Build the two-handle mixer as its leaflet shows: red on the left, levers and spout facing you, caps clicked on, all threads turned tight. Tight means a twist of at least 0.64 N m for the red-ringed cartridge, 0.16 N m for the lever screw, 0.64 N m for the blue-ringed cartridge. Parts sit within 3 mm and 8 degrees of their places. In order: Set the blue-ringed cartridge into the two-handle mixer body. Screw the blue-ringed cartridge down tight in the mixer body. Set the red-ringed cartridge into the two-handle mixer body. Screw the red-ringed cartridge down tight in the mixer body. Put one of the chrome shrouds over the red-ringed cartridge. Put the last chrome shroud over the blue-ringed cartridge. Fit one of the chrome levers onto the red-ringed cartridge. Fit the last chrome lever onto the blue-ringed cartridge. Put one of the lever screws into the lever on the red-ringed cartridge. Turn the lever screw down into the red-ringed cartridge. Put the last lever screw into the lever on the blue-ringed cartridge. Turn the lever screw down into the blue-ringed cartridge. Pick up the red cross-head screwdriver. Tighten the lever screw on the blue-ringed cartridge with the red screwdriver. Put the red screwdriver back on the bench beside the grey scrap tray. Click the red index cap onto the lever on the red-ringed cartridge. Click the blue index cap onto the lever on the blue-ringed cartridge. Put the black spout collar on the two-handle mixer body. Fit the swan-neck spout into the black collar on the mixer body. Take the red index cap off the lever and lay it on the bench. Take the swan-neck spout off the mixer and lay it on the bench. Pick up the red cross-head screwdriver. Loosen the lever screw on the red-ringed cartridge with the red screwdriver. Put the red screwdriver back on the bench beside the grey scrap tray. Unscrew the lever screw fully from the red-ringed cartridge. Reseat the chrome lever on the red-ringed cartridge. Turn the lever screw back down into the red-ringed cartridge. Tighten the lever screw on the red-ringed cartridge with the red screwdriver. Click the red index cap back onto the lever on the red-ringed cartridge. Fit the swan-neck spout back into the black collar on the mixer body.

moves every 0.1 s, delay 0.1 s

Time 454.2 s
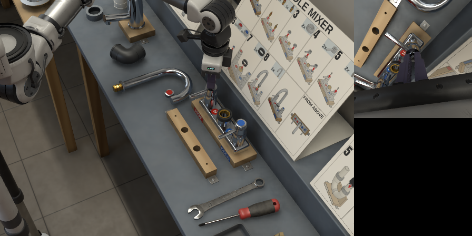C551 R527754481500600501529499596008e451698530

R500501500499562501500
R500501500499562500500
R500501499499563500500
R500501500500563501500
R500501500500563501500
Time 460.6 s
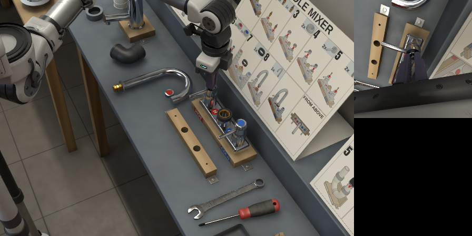C551 R527754481500600501568499573008e452702531

R500500499499562500500
R500500500499563500500
R500500500500563501500
R499500500500562501500
R499500500500562501500
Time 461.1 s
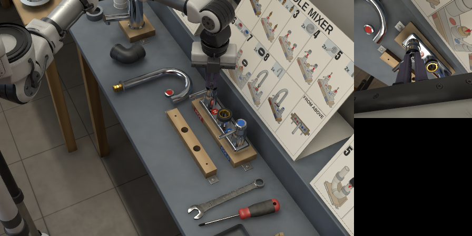C551 R527754481501600500598499482008e452705531

R499500500499562501500
R499500500500563501500
R500500500500563501500
R500500500500562501500
R500500500500558500510
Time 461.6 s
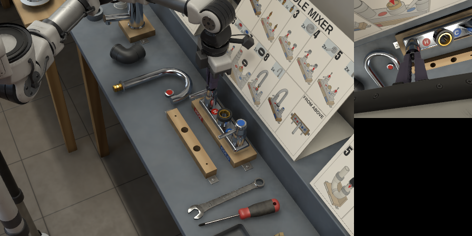C551 R528754481500600500526500404008e453708531

R500500500500538500507
hold
hold
R499500501500496500500
R499500500500475500500e500501500
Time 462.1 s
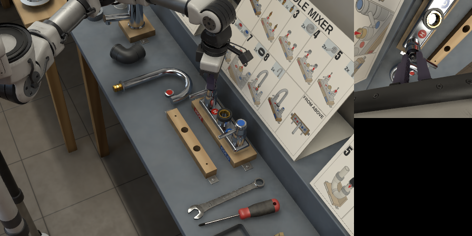C551 R528754481500600500471500404015e453709531

R500500500500452500500
R500500500500440500500
R500500500501438500500
R500500500501438500500e499495500
R500500499500438499500
